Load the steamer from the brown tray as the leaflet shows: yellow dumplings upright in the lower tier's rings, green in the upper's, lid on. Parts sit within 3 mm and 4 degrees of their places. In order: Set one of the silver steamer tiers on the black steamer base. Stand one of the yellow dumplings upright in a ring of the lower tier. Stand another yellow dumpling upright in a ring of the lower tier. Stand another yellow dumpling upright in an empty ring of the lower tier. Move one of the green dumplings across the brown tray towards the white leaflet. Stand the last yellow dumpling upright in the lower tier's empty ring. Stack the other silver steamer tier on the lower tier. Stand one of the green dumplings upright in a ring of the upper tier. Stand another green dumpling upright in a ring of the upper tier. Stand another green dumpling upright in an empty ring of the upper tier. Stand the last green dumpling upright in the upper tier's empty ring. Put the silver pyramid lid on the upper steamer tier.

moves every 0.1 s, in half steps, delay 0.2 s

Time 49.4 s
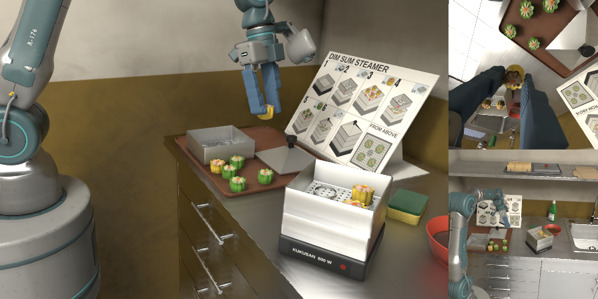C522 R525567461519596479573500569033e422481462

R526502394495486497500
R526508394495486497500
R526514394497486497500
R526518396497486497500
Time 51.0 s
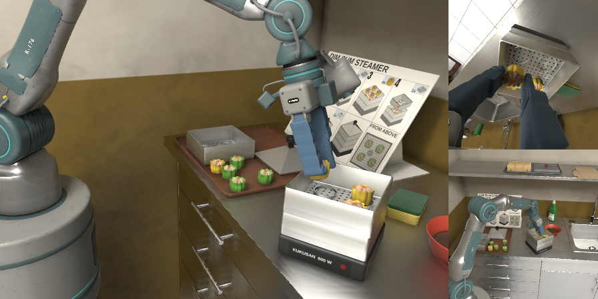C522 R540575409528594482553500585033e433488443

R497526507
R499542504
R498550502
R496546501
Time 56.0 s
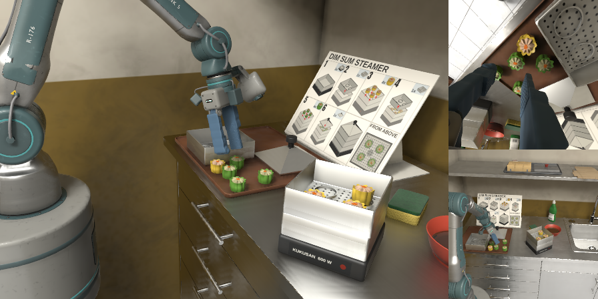C522 R504596483524596483555501583047e416480468

hold
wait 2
R500498500
hold
hold
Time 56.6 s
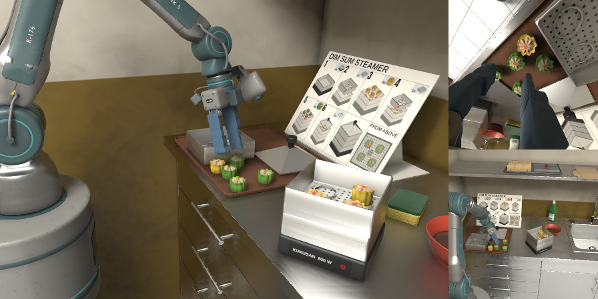C522 R504596483524596483555501583047e416480468

hold
R498518498
R500542498
R500560498
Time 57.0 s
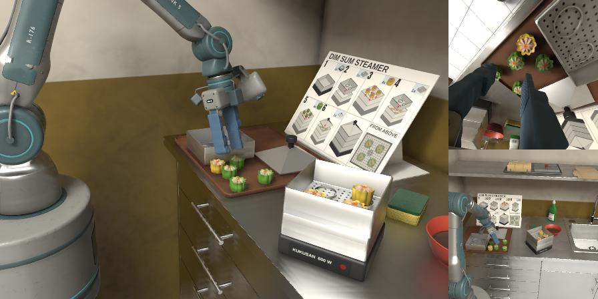C522 R504596483524596483555501583047e416480468

R498560498
R496544499
R496526499
R498510500
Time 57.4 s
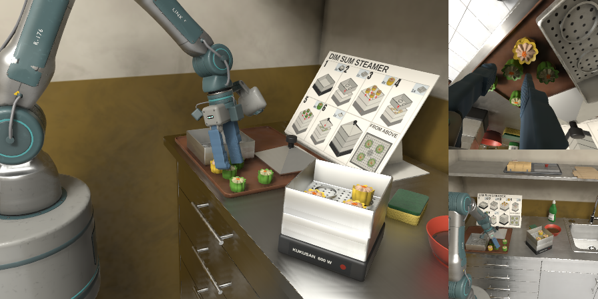C522 R505608483524596483555501583047e422482470

hold
hold
R498498498500500500488
hold
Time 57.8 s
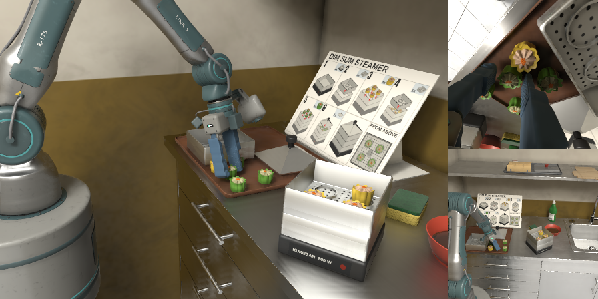C522 R505611483524596483555501583047e425483471

hold
hold
R498498500500500500497
hold
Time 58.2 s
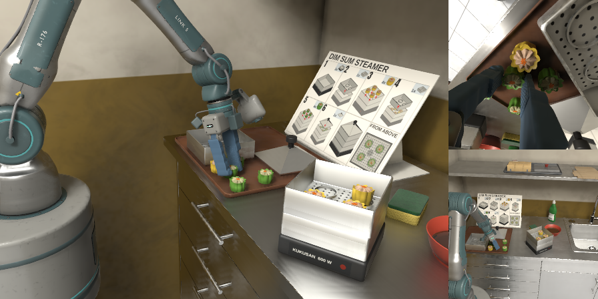C522 R505611483524596483555501583035e425483471

R498494500
R498480500
R498464500
R498456500
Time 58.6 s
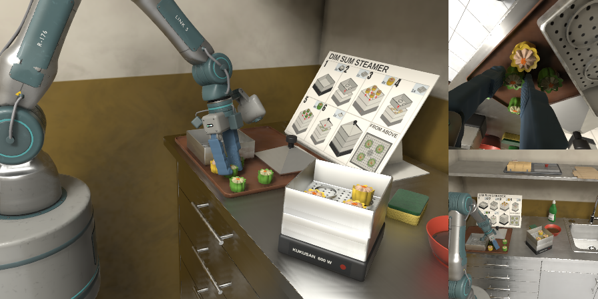C522 R505610483524596483555501583033e424483471

R498458498
R498472498
hold
hold
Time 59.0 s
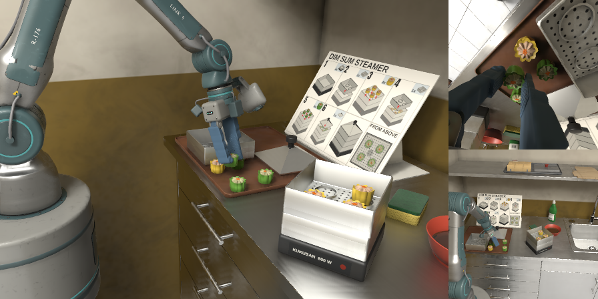C522 R504602483524596484555501583033e419481469

hold
R501478504
R502456510
R510442526
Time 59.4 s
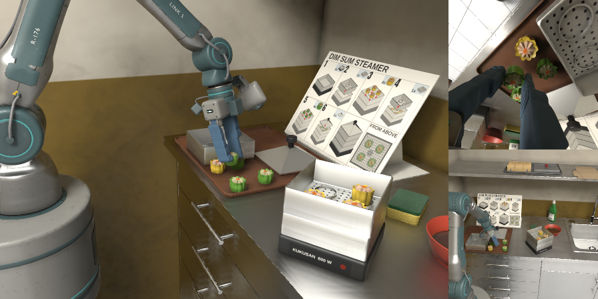C522 R505601483524596483555501583033e419481469

R519442547
R530456571
R537476586
R541494593
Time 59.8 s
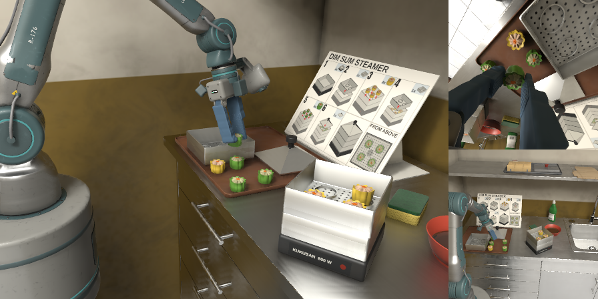C522 R508591490524596483555501583033e417480470

R539502596
R539510596
R539518594
R541526591
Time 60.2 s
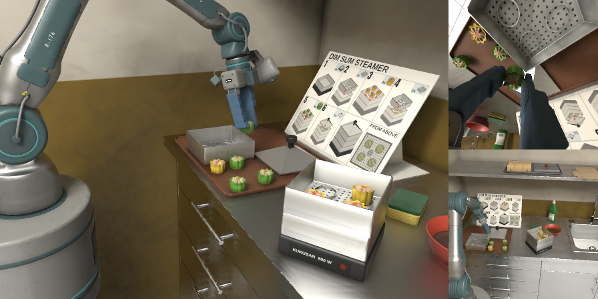C522 R517590511523596483555501583033e425485479

R538530590
R538534588
R536534582502500498500
R529530565
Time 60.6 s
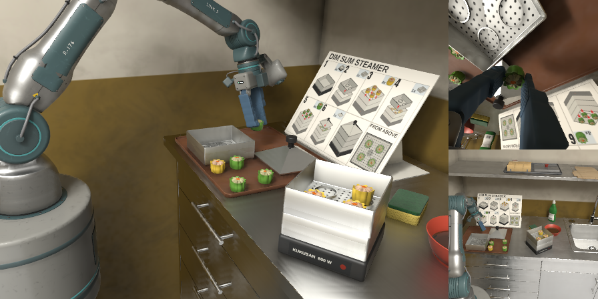C522 R525596530523596483555502583033e436496491

R520520545
R509508521
hold
hold
